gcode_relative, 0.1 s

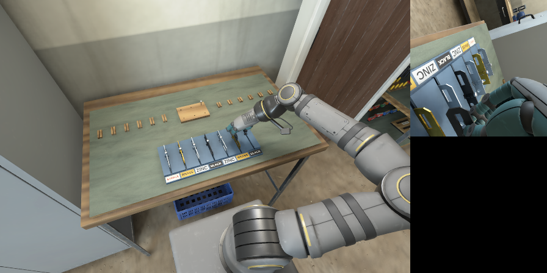R 392 -104 89, 41 7 -91, -1 100 7, 0, tips 13 34 104, 20 44 105, 6 45 105. Base. Camera 10 134 623, 58 -20 -79, -32 -95 0

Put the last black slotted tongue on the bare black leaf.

G91 G1 X-4.5 Y-10.5 Z-4.5
